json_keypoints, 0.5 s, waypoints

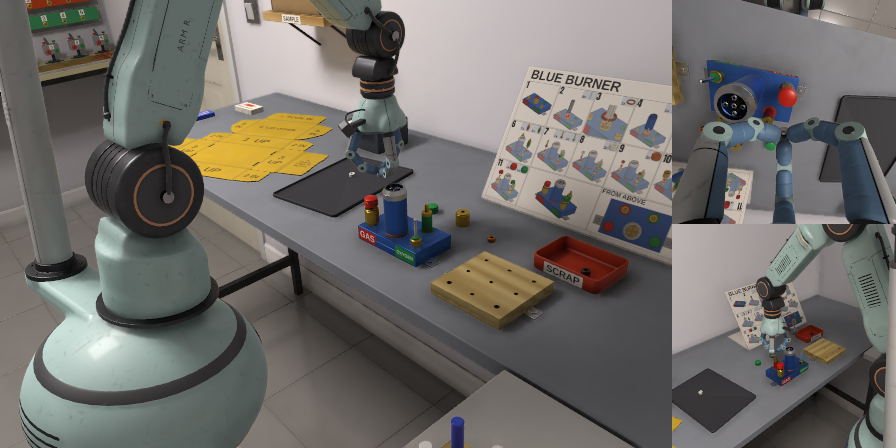R 409 -52 983, -1 1 -100, 50 87 1, 9, tips 0 -13 132, 11 6 132, -10 6 132. Base. Camera -367 -664 1404, 64 61 -46, 65 -75 -9
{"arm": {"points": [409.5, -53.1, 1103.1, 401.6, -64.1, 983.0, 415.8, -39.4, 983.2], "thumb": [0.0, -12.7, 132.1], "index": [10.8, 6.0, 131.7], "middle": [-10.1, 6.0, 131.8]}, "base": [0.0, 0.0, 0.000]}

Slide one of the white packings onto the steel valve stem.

{"arm": {"points": [365.6, -147.8, 1106.5, 358.9, -155.8, 986.5, 370.7, -139.7, 986.5], "thumb": [0.0, -9.9, 130.4], "index": [6.3, 4.0, 129.1], "middle": [-6.4, 3.7, 129.2]}}
